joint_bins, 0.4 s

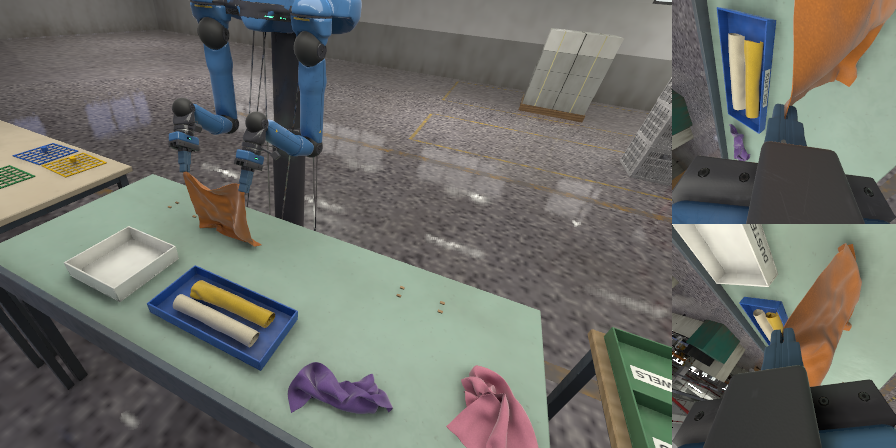R joints -12 -10 133 14 -86 105, 450 -84 257, 52 36 -78, -85 10 -52, 2. L joints -13 -9 135 -12 -95 -82, 449 179 256, 53 9 -85, -85 2 -53, 2. Torso joints 790. Base. Camera 1206 836 824, -75 -31 -58, -43 90 8

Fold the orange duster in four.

133 141 106 132 130 122 2 133 140 106 132 134 127 4 128 128 128 128
